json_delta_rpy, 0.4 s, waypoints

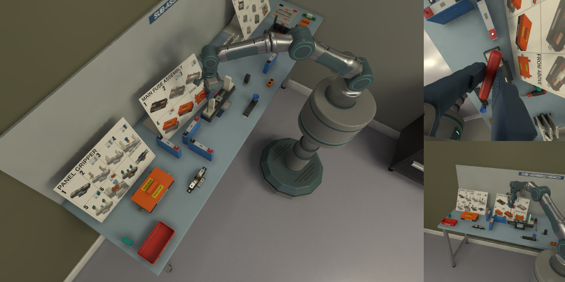R 478 580 257, -1 0 -100, 93 -36 -1, 17. Base. Camera -131 1174 1334, 32 -35 -88, -66 -75 6

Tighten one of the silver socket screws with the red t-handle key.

{"arm": {"position": {"x": 0.3, "y": 0.2, "z": 5.0}, "rotation": {"roll": -0.1, "pitch": 0.1, "yaw": 2.6}, "grip": 0.00}, "base": {"forward": 0.0, "left": -0.1, "turn_left": 0.0}}
